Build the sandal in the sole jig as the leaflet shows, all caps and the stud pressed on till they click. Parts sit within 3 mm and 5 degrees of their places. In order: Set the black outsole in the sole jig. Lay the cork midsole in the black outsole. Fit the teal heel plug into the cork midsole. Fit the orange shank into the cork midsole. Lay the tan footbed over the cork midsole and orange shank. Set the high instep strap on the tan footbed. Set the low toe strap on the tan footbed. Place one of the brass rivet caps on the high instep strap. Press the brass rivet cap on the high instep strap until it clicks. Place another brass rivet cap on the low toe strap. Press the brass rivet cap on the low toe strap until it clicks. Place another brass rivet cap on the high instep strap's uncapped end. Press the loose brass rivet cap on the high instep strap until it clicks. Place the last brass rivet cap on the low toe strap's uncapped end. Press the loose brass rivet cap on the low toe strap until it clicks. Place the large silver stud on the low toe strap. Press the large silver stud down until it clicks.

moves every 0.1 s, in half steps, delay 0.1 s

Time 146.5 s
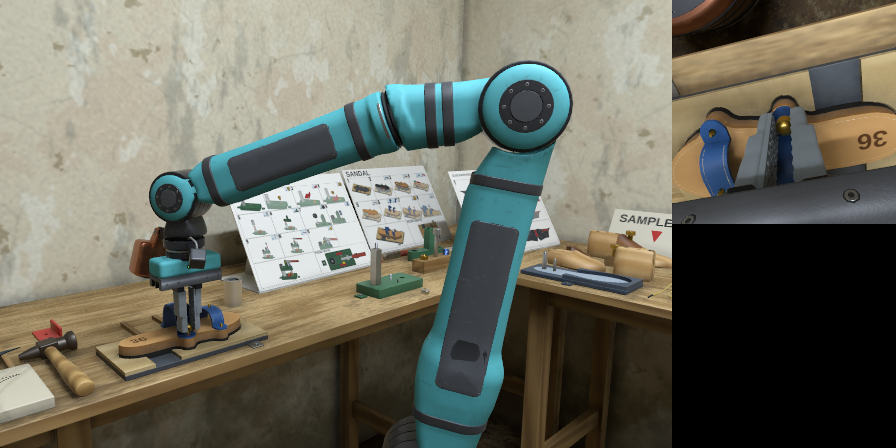C510 R434586475500600500424500434012

R502508500
hold
hold
R502502500500500500510
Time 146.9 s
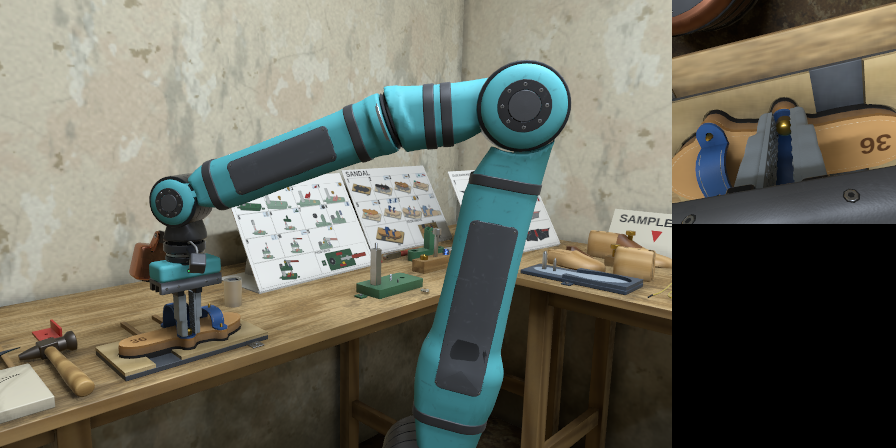C510 R434588475500600500424500434012

R502502500500500500509
hold
hold
R502494500
R502482500
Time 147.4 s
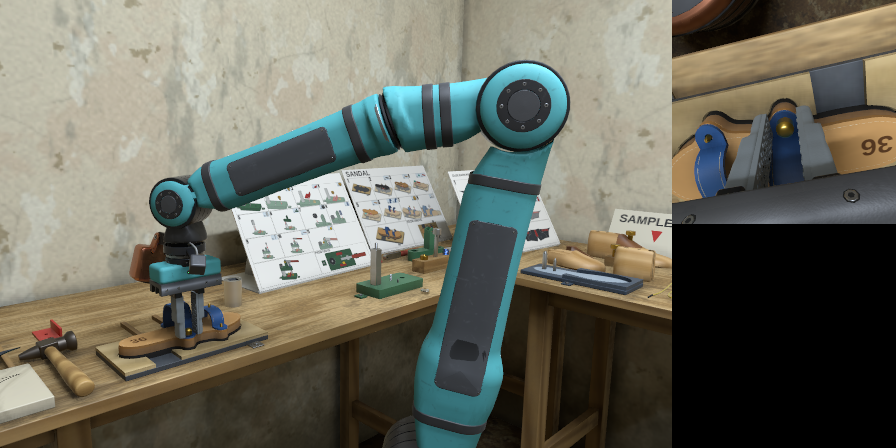C510 R434588475500600500424500434021

R502470500
R502472500
R502484500500500500479
R500498500
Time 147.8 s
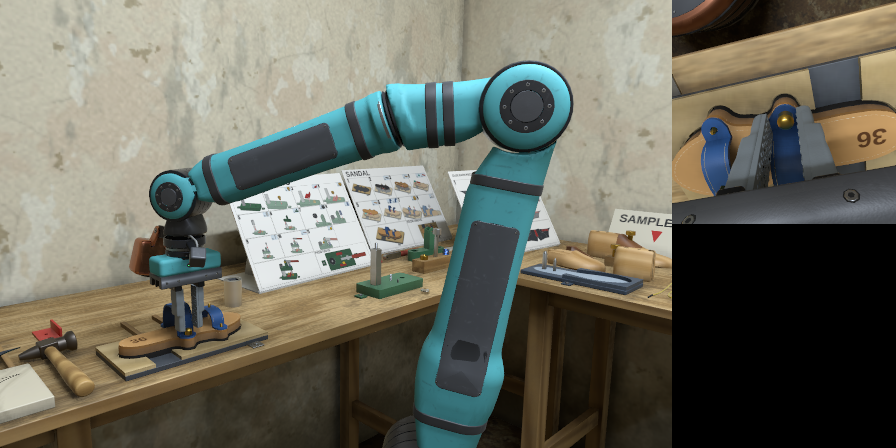C510 R435585475500600500424500434021

R500506498
R502516498
R502522498
R502526500
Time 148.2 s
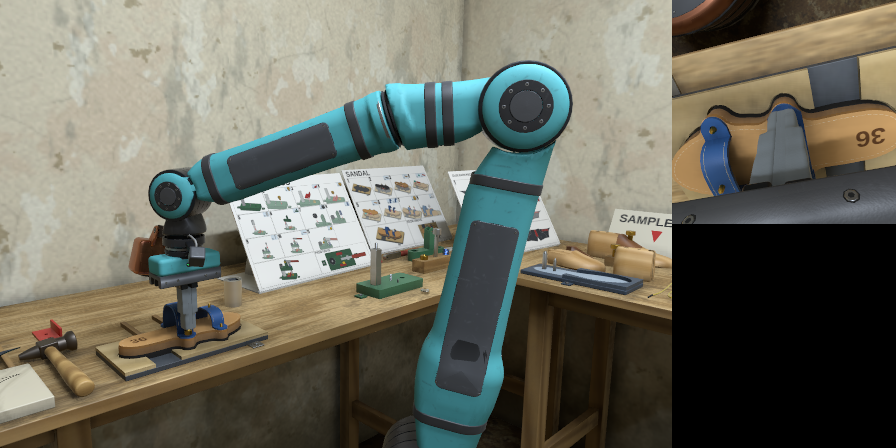C510 R434585475500600500424500434000

R502534500
R502534500
hold
hold
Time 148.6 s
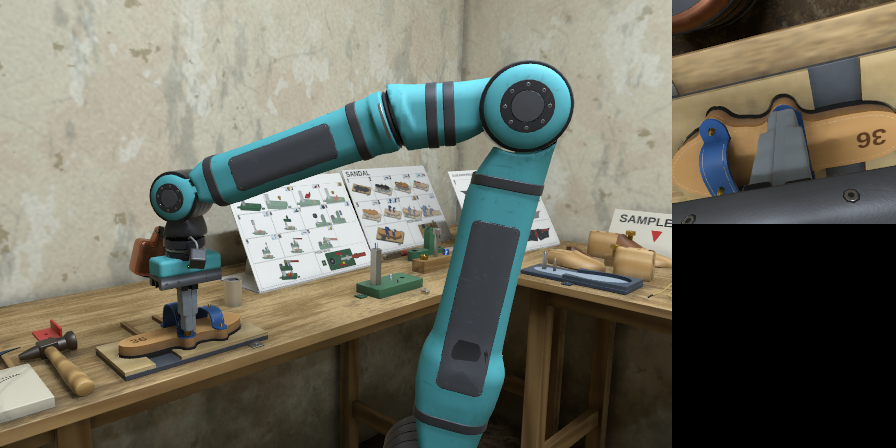C510 R434586475499600500424500434000

hold
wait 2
R502514500
R504490501500500498500
R509458513502500502500
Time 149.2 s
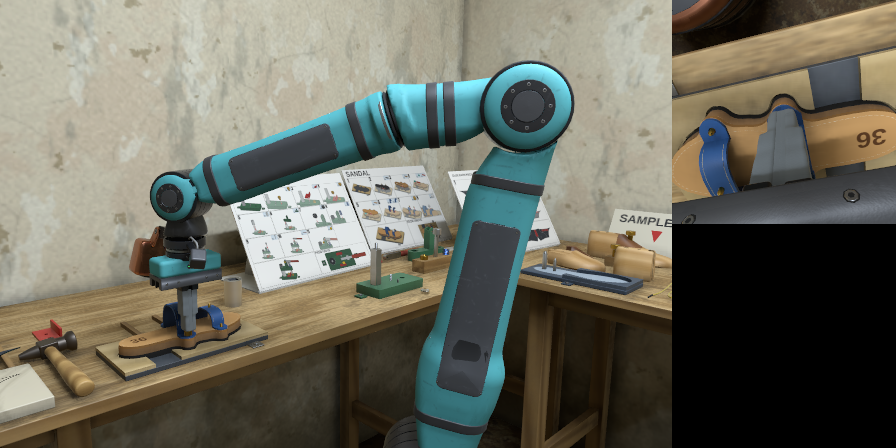C510 R434586475499600500424500434000

R519424531505498505533
R536406564508496509500
R554414593510494510500
R571442618512494510500
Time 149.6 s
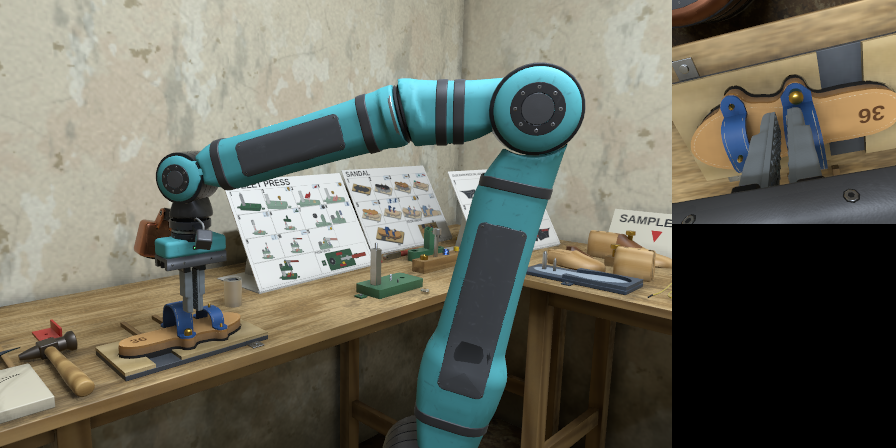C510 R437576480497600502425500434019

R581470626514494509500
R584490630514494509500
R583496628512494510500
R581498626512494510500
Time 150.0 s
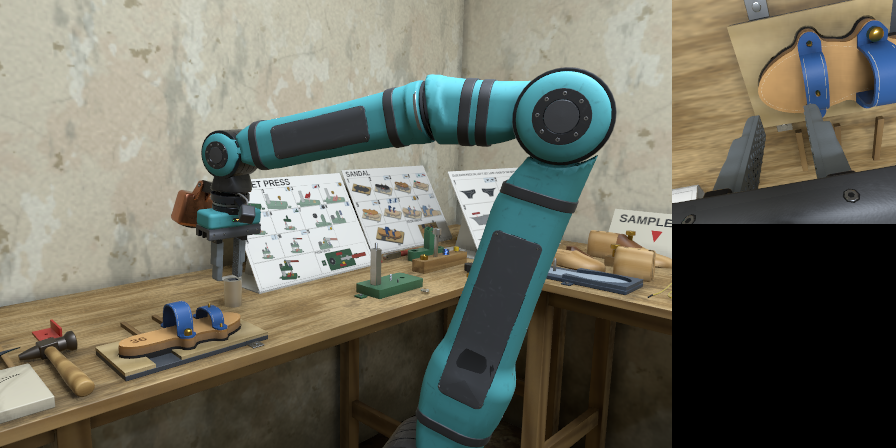C510 R449569501491599509428500431033

R581498624512494510500
R580498622514494509500
R580498620514494509500
R580498622512494510500
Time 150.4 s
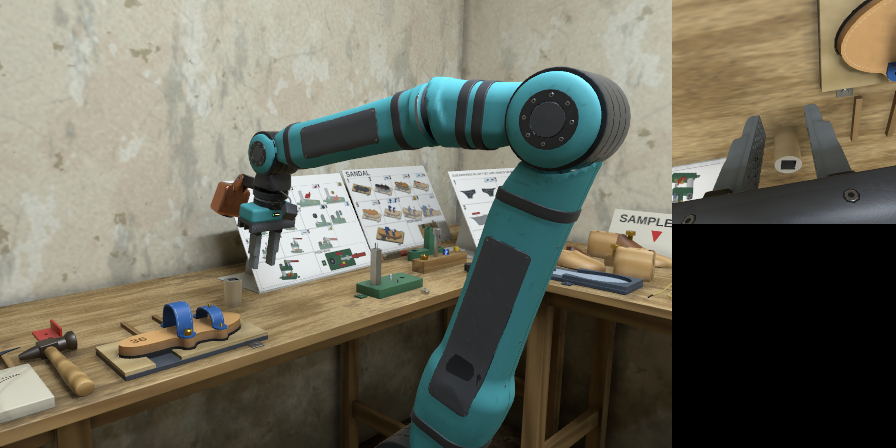C510 R463569523484598514430499428033

R581498624512494510500
R583498628513494512500
R586498631513494512500
R587498633513496512500
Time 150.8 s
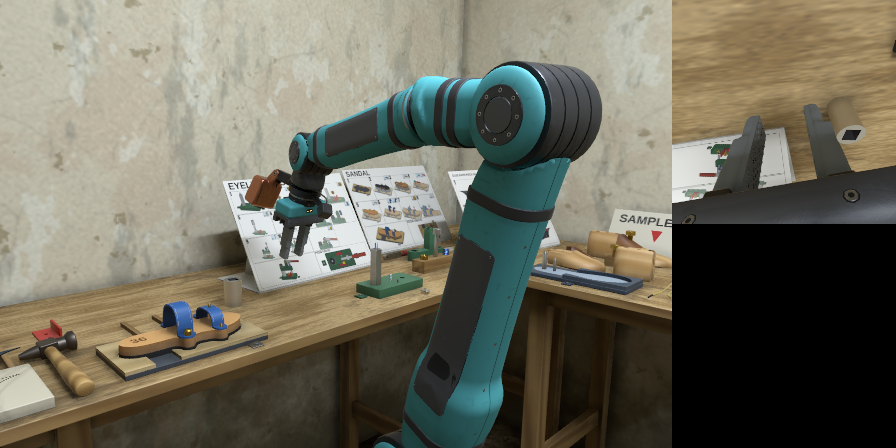C510 R476568544477595520433499426033

R587498633512496510500
R587498633512494510500
R589498633513494512500
R589498633513494512500
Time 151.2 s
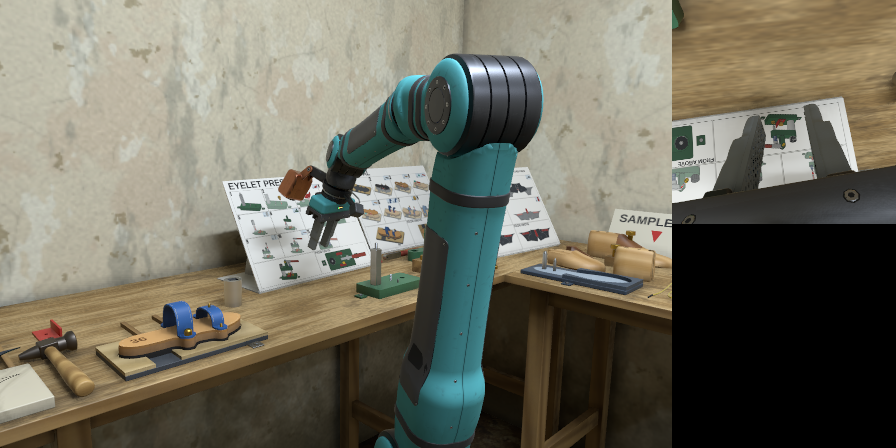C510 R491568567469592525436499423033

R587498633513494512500
R587498633511494512500
R587498633511494512500
R587498633511494512500
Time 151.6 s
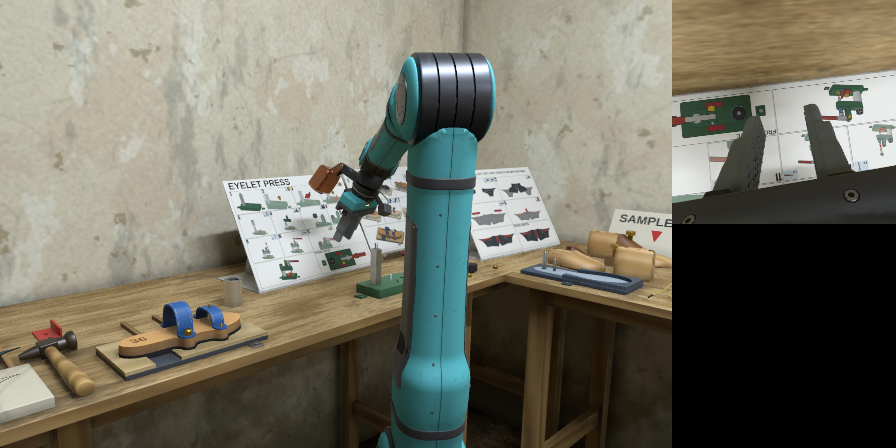C510 R505568591461587529439500421033

R586496631511494512500
R580496633511494512500
R574496634511494512500
R559496639510494510500
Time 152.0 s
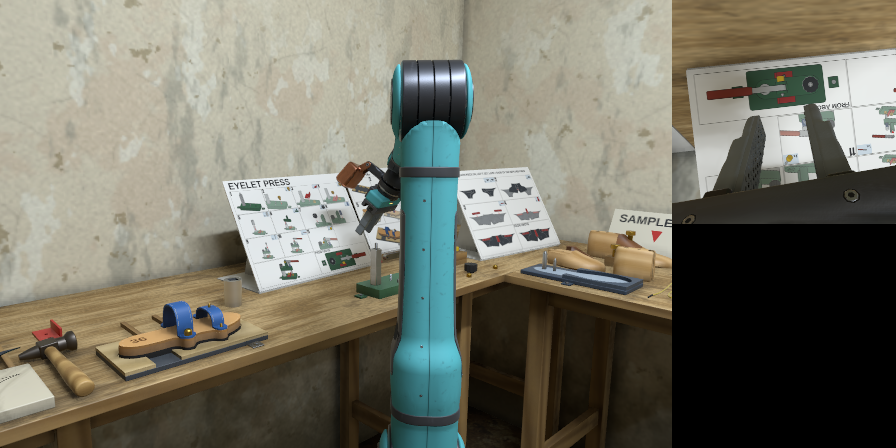C510 R520568614453582532442499418033

R544496646508494509500
R529496649505494505500
R517496652
R508504639502492500500
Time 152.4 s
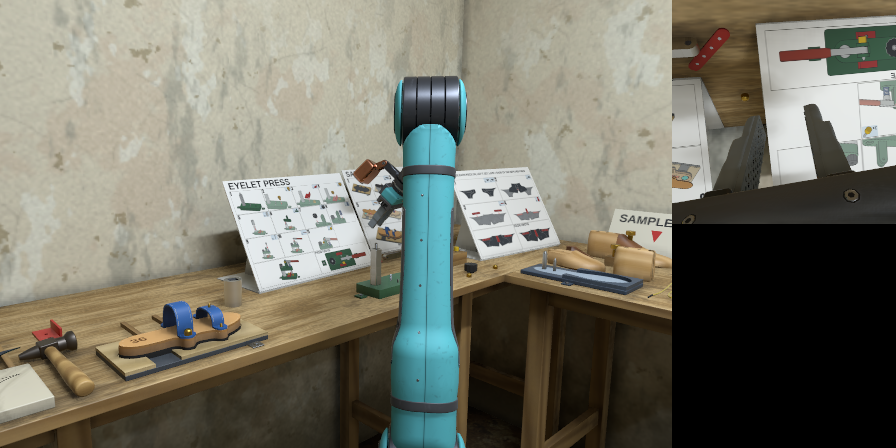C510 R529567640447578534446500416033

R501520616502488500500
R500528582502486500500
R501522545
R501506516
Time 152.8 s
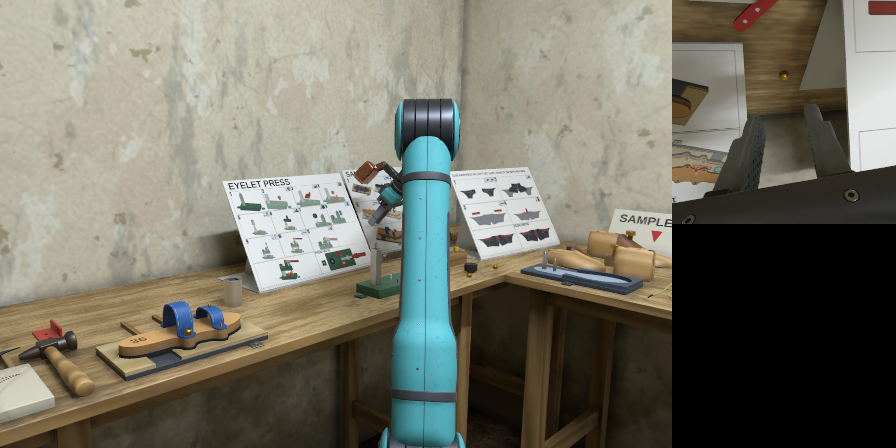C510 R529571663445578530452500412033

hold
R500496498500500502500
hold
hold
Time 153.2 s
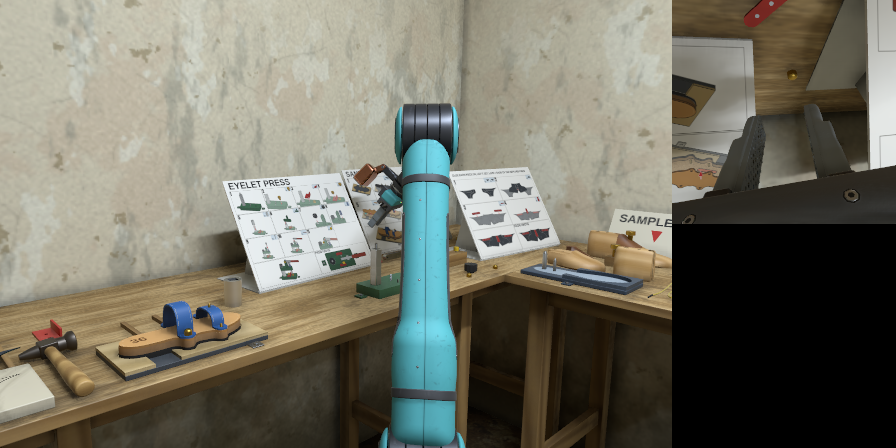C510 R529572664445578530452500412033

hold
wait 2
R501496494
hold
hold
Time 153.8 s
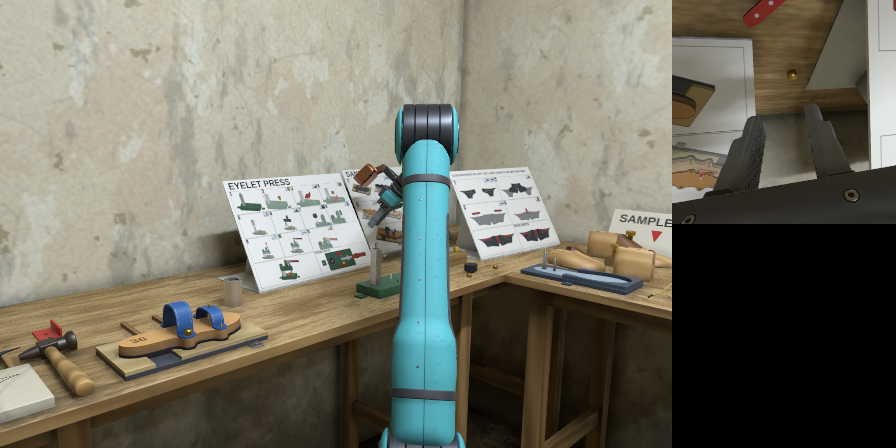C510 R529572664444578530452500412033

hold
hold
R483508508506500509500
R464518515510500518500
R450530523513500526500
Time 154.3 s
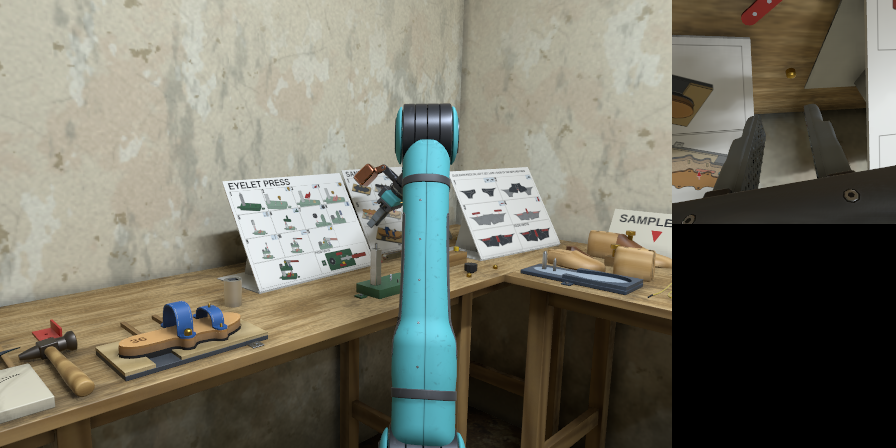C510 R528572665443576531452500412033

R448532523515500525500
R451542520512500518500
R457552517
R460560516
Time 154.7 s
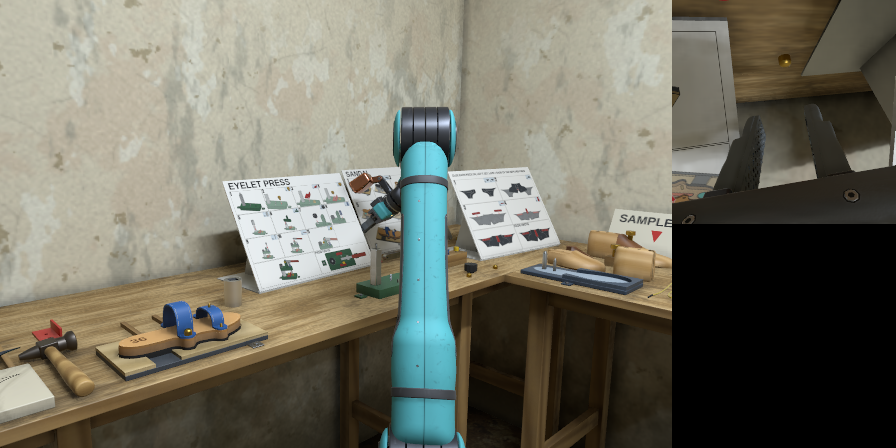C510 R519579669433565536452500412033

R462558514
R466554513500500500500
R468552511
R477538509
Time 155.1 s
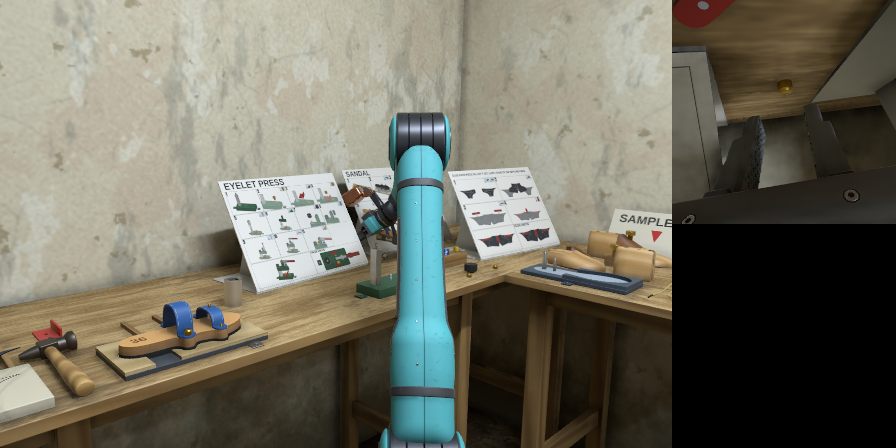C510 R512591672433564536452500412033

R483526506
R489514504
R492510502
hold
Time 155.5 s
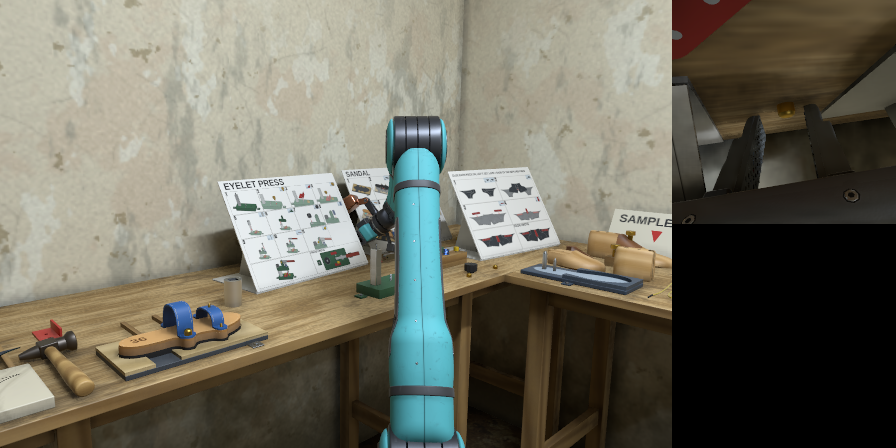C510 R509595673433564536453500412033

R500500498
hold
R502496498500500500467
R502496498
hold
